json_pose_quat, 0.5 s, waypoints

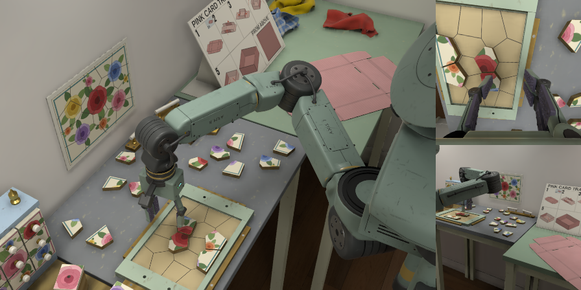R 652 74 59, 0 0 -100, 100 10 0, 61. Base. Camera 176 680 976, 36 -65 -67, -88 -48 -1
{"arm": {"position": [0.652, 0.074, 0.059], "rotation": [0.002, -0.672, -0.740, 0.001], "gripper": 0.061}, "base": [0.000, 0.000, 0.000]}

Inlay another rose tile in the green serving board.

{"arm": {"position": [0.783, 0.146, 0.054], "rotation": [0.007, -0.860, -0.510, -0.009]}}
